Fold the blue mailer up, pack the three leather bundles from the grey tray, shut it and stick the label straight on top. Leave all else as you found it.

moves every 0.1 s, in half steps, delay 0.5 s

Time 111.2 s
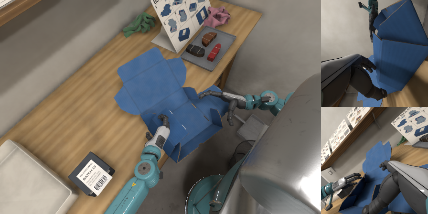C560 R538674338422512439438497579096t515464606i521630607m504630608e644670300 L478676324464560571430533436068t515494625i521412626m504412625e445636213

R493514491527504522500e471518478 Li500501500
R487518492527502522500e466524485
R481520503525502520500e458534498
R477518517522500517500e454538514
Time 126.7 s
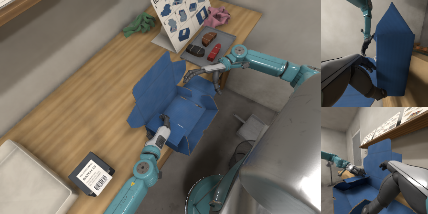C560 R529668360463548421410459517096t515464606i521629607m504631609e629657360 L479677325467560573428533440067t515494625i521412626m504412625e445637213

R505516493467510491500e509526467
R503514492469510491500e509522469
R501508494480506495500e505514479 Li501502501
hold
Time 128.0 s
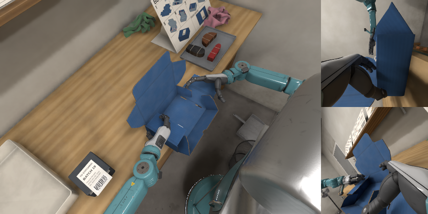C560 R531673357455513412411484543096t515464606i521629607m504631609e632666349 L479677325467560573428533440067t515494625i521412626m504412625e445637213

R494510487496520499500m497499500
R486506482494526499500m496499500
R490504486494518499500
hold
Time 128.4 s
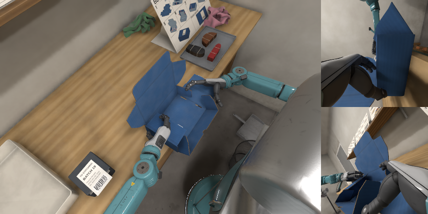C560 R531681357452514413414474543096t515464606i521629607m507631608e629672344 L479677325467560573428533440067t515494625i521412626m504412625e445637213

R498504502m494500500
Li501501500
Rm493500500
R500506502m493500500 Li501500500
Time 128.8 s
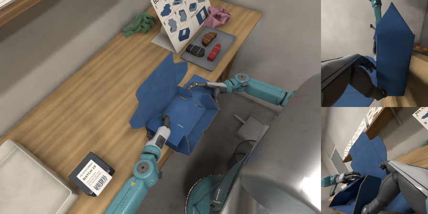C560 R529682354440512421422472555096t515464606i521629607m508630608e632675335 L479677325467560573428533440067t515494625i521412626m504412625e445637213

R500510502m492500500
hold
Rm493499500
Rm492499500
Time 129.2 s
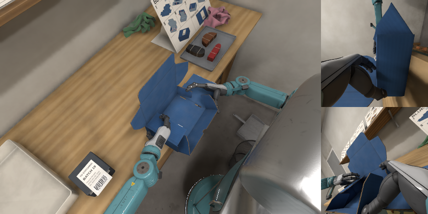C560 R529682354439511422422472556096t515464606i521629607m507630608e632675335 L479677325467560573428533439067t515494625i521412626m504412625e445637213

hold
Rt493503504
Rt491512510
Rt491522514
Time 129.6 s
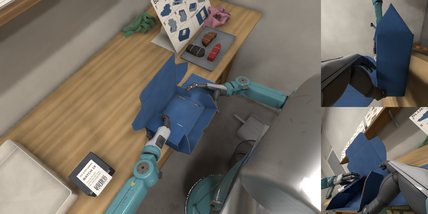C560 R529683354439511422422472556096t515464606i521629607m505631607e631675335 L479677325467560573428533439068t515494625i521412625m504412625e445637213

Rt490517509 Li500500499
Rt490521507
R498506500t490520504m493498501
Rt493518503
Rt498508502 Li501501501
Rt503502502m495500500
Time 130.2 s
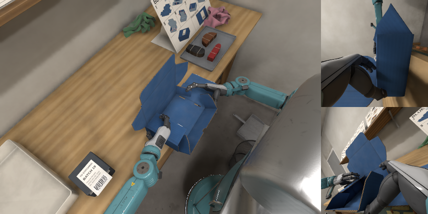C560 R529683354439511422422471556096t506476616i521629607m505631607e631675335 L479677325467560573428533439068t515494625i521412625m504412625e445637213

Rt507500502
hold
hold
R495494503508504497500t500501500m498500500 Li501500500
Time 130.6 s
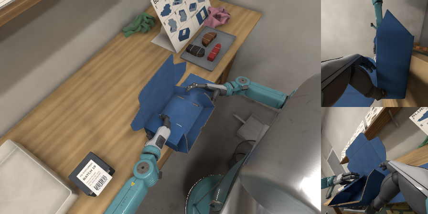C560 R529683354439511422422472556096t494496621i521629607m502631607e631675335 L479677325467560573428533439068t515494625i521412624m504412625e445637213

R493484507519506497500t497500500m500499500e512486514
R488484510520504499500t497500500m501500500
R484492512516500504500t499499500
R480500511511498508500t500499500
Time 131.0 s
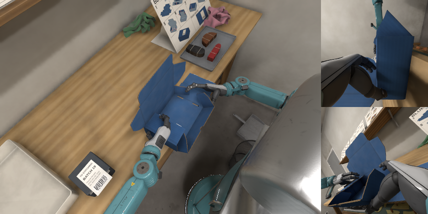C560 R529683354439511422422472556096t499496623i521629607m502632607e631675335 L479677325467560573428533440068t515495625i521412625m504412625e445637213

R477506509507498505500t501498500 Lt500499500
R481512507499498496500t508487495m501500500
R490516503492500487500t514477489m502499501 Lt501497500
R498504500489500480500t518469479m502499501 Lt501496500
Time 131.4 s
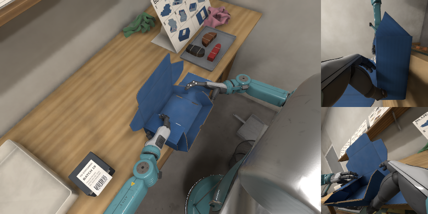C560 R527681356437521425424466555096t496495622i521629607m501631607e631674338 L479677325467560573428533439068t515495624i521412625m504412625e445637213

R502490498487500476500t513480485 Lt501496500i500501500
R502482498485500476500t506492494 Lt501496500
R500482498485502478500t502500501
R500488500492502487500
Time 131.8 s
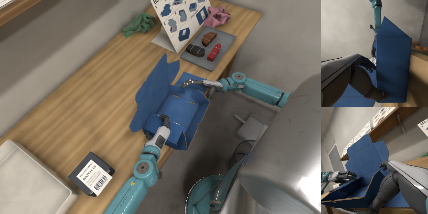C560 R523683358438523424423464552096t500485619i521629607m502632607e628675341 L479677325466560573428533439071t514497624i522412625m504412625e445637213

R500496500497500495500t501501501 Lt501497500
hold
Rt501501500
R502498500t501500500i500498503m500497503 Li500503501
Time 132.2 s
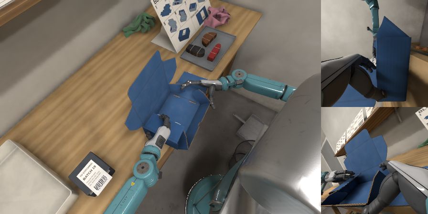C560 R524681357442525422418483555096t514463605i521629607m504631608e633666348 L479677325467560573428533439069t515495624i521411625m504412625e445637213

R512492498i500492507m500491507 Lt501497501
R523486495i500488510m500488510e523478497
R519490497t501501501i500494504m500496503e518482499
R508496499t500508506i500497501m500500499e508492499
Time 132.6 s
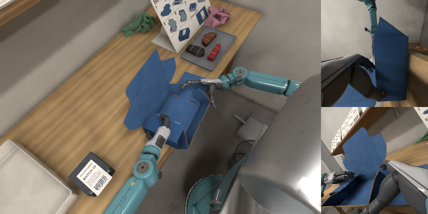C560 R524680357443525422418487556096t514464606i521629607m504631608e634665349 L479677325467560573428533439068t515494624i521411625m504412625e445637213

Rt500502502i500497502m500497502 Lt500497500i501500500m500501500
Rt500506506 Lt500494500i500502500m500502500
Rt500508507
Rt500510508i500497501m500498500 Lm500502500
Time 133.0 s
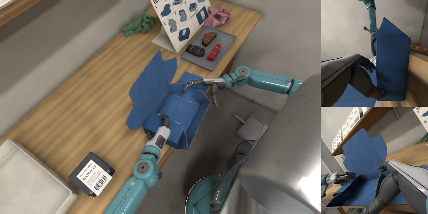C560 R527678357443525422418487556096t515464606i521620615m504621617e637662348 L479677325467560573428533439067t516494625i521412626m504412625e445637213

Rt500512506i500490504m500494501 Lt500495500i500503500m500502500
Rt500499499i500499501m500498501 Lm500502500
Rt500499499 Lt500498500i501502500
R500498500t500502501i500501500e497506493 L500502500
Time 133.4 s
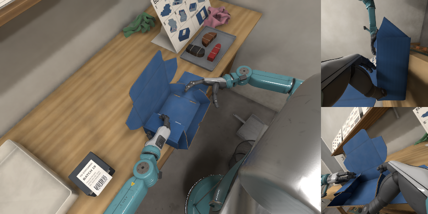C560 R527678357443525422418487556096t515471613i521617617m504618618e637662348 L479677325467560573428533439064t516491625i521412626m504413625e445637213

R500492500t500499499i500502499m500501500e494512485
R500484500t501500500e491512478 L500502500t500500499i500501500e506490501
R500478500t500499499i500502499e491506478 Le508490499
R500472500e489498480 Le512492498
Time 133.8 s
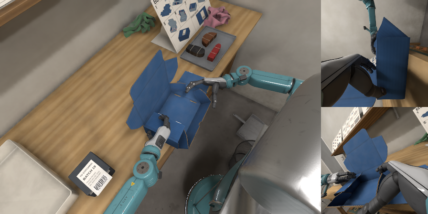C560 R527678357443525422418487556096t515477617i521614619m504615619e637662348 L479677325467560573428533439061t516490625i520412626m504415625e445637213

R500468500e490492482 Le517494496
R500462500e490486482 L500502500t500503500m500497500e519494495
R500460500e490480484 Le521494495
R500460500e490476486 Le523492495
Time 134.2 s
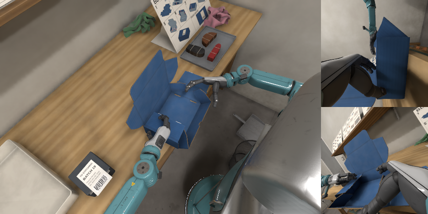C560 R527675357443525422418487556096t516478617i521616618m504616619e635664344 L479677325467560573428533439061t516490624i520412626m504415625e446636213

R500460500e490474488 Lt500503500i501500499e525492496
R500460500e490474488 Le525492496
R500514500e498498498 L500500500i501500500e504500499
Re507520509 Le481506503
